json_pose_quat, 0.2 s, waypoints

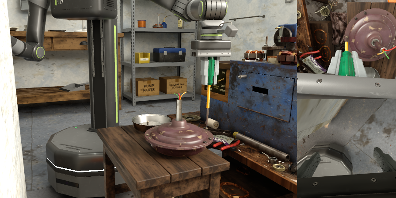R 424 -234 624, 0 0 -100, 0 -100 0, 110. L 401 686 665, 0 0 -100, 64 -77 0, 20. Camera 1217 816 778, -91 -36 -21, -37 93 0
{"right": {"position": [0.424, -0.234, 0.624], "rotation": [0.001, 1.000, 0.000, -0.001], "gripper": 0.110}, "left": {"position": [0.401, 0.686, 0.665], "rotation": [0.000, -0.940, -0.341, 0.000], "gripper": 0.020}}

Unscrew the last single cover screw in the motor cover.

{"left": {"position": [0.401, 0.686, 0.661], "rotation": [0.001, -0.940, -0.342, 0.000], "gripper": 0.000}}
